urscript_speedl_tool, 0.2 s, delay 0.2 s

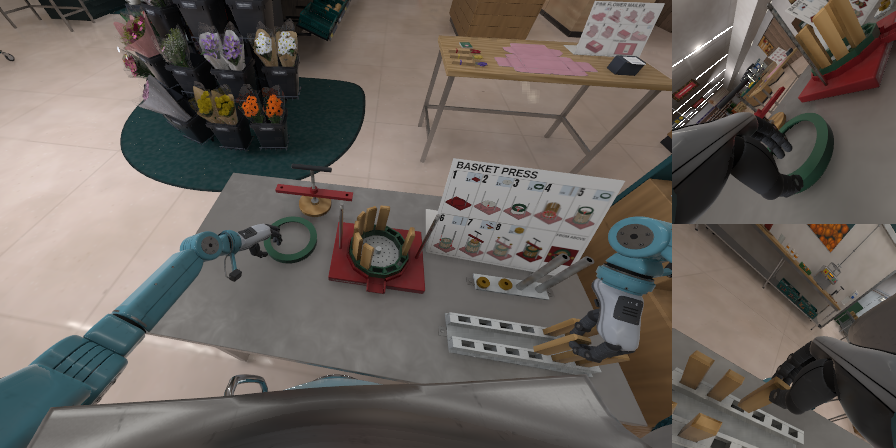R 478 522 110, -1 100 -4, -34 -4 -94, 7, tips 15 35 124, 24 56 126, 7 58 125. L -200 643 398, 15 97 18, -62 23 -75, 36, tips 15 -22 124, 24 -72 125, 7 -72 125. Base. Head -3 53. Camera 697, 0 80 60, 100 0 0

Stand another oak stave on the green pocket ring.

speedl(in_tool([-0.057, -0.037, -0.035, 0.01, -0.02, 0.69]), a=5) # right
rq_move(255) # right
set_thumb([0.000, 0.000, 0.000]) # right
set_index([0.000, 0.000, 0.000]) # right
set_middle([0.000, 0.000, 0.000]) # right
speedl(in_tool([0.000, 0.000, 0.000, 0.00, 0.00, 0.00]), a=5) # left
rq_move(160) # left
set_thumb([0.000, 0.000, 0.000]) # left
set_index([0.000, 0.000, 0.000]) # left
set_middle([0.000, 0.000, 0.000]) # left
set_base([0.000, 0.000, 0.00])
set_head([0.00, 0.00])
